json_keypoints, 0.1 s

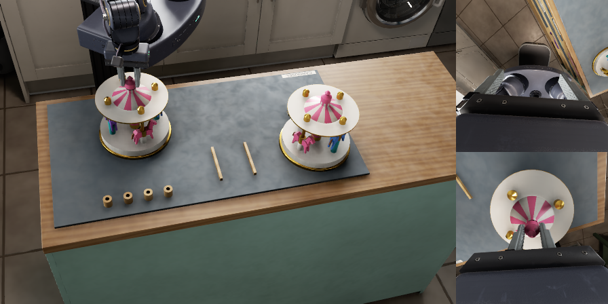R 248 -484 216, 0 0 -100, -92 -39 0, 29. L 304 55 423, 0 0 -100, 0 -100 0, 110. Base. Camera 919 -1418 1276, -24 60 -76, 90 42 6
{"right": {"points": [248.3, -484.2, 336.4, 270.7, -474.3, 216.4, 225.8, -493.5, 216.4]}, "left": {"points": [303.8, 55.3, 543.0, 303.6, -9.7, 422.9, 303.6, 120.3, 423.0]}, "base": [0.0, 0.0, 0.000]}

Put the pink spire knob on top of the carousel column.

{"right": {"points": [248.2, -483.5, 333.9, 258.4, -484.3, 213.9, 238.0, -482.0, 213.9]}, "left": {"points": [303.9, 55.0, 542.9, 303.8, -10.0, 422.9, 303.8, 120.0, 423.0]}, "base": [0.0, -0.1, 0.000]}
